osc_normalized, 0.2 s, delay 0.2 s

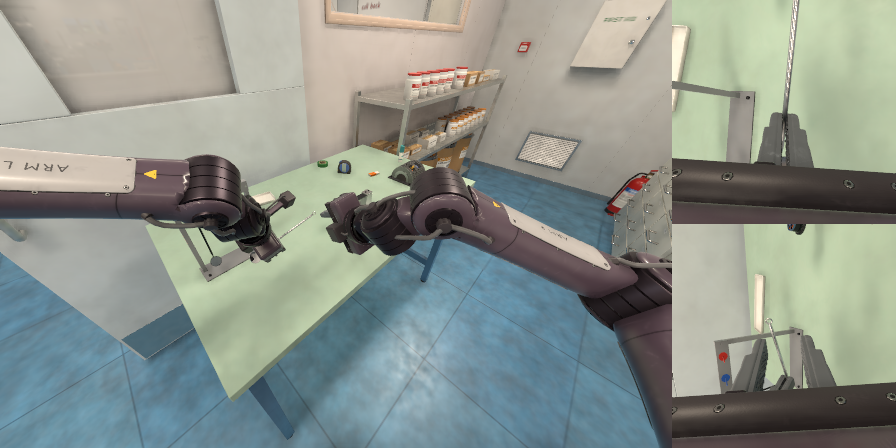R 545 47 1049, 69 49 -53, -32 -45 -84, 32. L 536 192 984, 59 4 -81, -60 -65 -47, 4. Base. Camera 141 6 1369, 78 5 -63, 7 -100 0

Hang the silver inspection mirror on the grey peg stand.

[0.027, 0.069, 0.012, -0.033, -0.040, 0.024, 0.41, 0.035, 0.001, 0.030, 0.012, -0.027, -0.004, 0.99, 0.000, 0.000, 0.000]
